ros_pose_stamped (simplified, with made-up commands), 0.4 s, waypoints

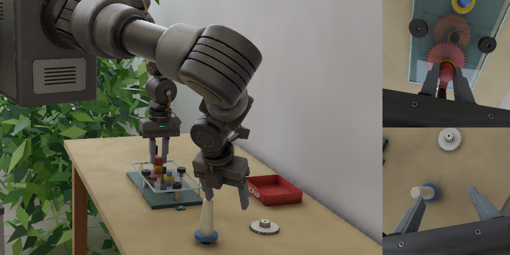R 346 -388 132, 41 21 -89, 45 -89 -1, 76. L 446 63 74, 0 0 -100, -97 24 0, 24. Base. Camera -437 -1348 627, 56 79 -26, 82 -56 5
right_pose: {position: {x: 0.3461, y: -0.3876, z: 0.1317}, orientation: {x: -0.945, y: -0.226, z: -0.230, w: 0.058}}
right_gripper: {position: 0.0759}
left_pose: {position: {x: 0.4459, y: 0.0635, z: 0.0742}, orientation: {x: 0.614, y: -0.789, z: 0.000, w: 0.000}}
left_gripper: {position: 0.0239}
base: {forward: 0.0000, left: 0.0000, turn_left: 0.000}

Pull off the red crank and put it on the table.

right_pose: {position: {x: 0.3809, y: -0.3811, z: 0.1417}, orientation: {x: -0.985, y: 0.054, z: -0.166, w: -0.005}}
left_pose: {position: {x: 0.4469, y: 0.0639, z: 0.0733}, orientation: {x: 0.612, y: -0.791, z: 0.001, w: 0.002}}
left_gripper: {position: 0.0000}
base: {forward: -0.0001, left: 0.0000, turn_left: 0.000}
